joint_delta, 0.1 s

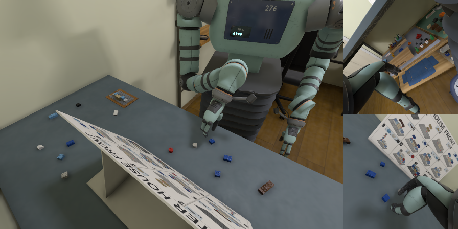R joints 20 -1 -41 119 29 -147 115, 380 -49 845, 0 0 -100, 91 -41 0, 15, tips 13 20 104, 13 59 105, 6 36 62. L joints -41 19 -17 118 2 -37 31, 174 251 640, 0 0 -100, -100 0 0, 81, tips 13 10 103, 18 -89 104, 3 -90 105. Torso joints 243. Base. Camera 777 -2 1286, -66 -31 -68, -40 92 -4

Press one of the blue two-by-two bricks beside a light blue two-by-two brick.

R510494489476491517508501t500500500i500500500m500500500 L500500500501500499500500 B500500500
